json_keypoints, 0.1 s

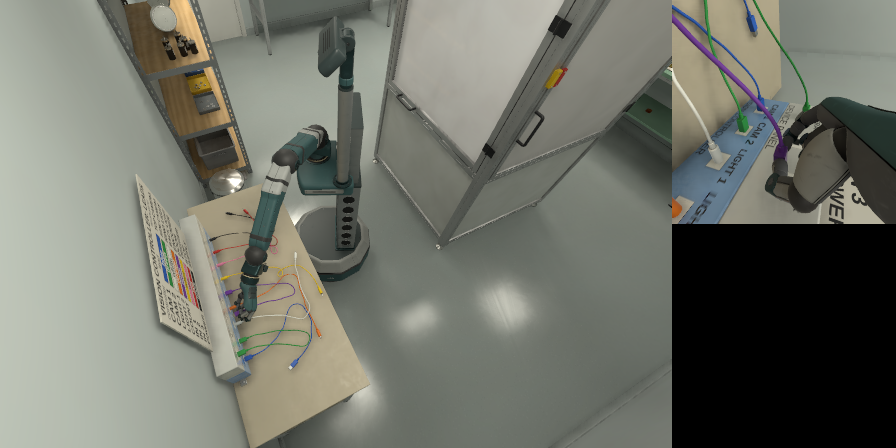R 343 766 146, 67 33 -67, -44 90 0, 3, tips 18 33 106, 21 59 109, 7 44 63. Base. Camera -5 1105 1283, -2 -54 -84, -100 2 1
{"arm": {"points": [262.9, 726.2, 226.4, 348.3, 755.0, 146.4, 338.1, 776.1, 146.5], "thumb": [17.5, 33.3, 106.4], "index": [20.5, 59.1, 109.2], "middle": [6.5, 44.5, 62.9]}, "base": [0.0, 0.0, 0.000]}

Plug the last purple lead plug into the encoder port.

{"arm": {"points": [265.5, 726.7, 226.0, 350.4, 757.0, 146.2, 341.8, 775.1, 146.4], "thumb": [19.2, 48.7, 97.8], "index": [21.8, 42.6, 98.5], "middle": [6.5, 44.5, 62.8]}, "base": [0.2, 0.0, 0.000]}
